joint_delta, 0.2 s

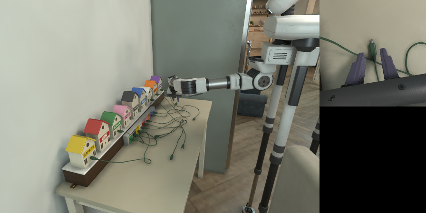R joints -21 84 99 85 -99 -52 28, 776 -324 47, 3 -51 -86, -100 -5 0, 28. Torso joints 666. Base. Camera 381 1132 642, 32 -86 -40, -94 -33 -3

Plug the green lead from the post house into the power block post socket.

R502495501496502500504500 B500500500
